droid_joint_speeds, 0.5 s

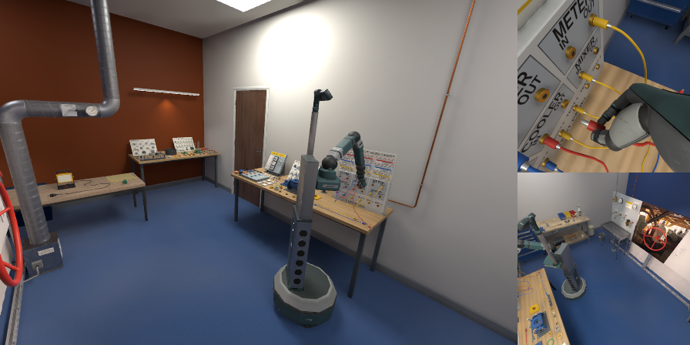R joints -40 50 99 11 99, 501 406 1032, -10 69 -72, 57 -55 -61, 2, tips 15 36 124, 16 60 125, 7 45 63. Torso joints 855. Base. Camera -440 -1618 1711, -2 96 -28, 100 4 5

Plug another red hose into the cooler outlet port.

[0.00, 0.40, -0.43, 0.04, 0.05, 1.00, 0.000, 0.000, 0.000, 0.000, 0.000, 0.000, 0.000, 0.000, 0.000, 0.000, 0.000, 0.000, 0.000]
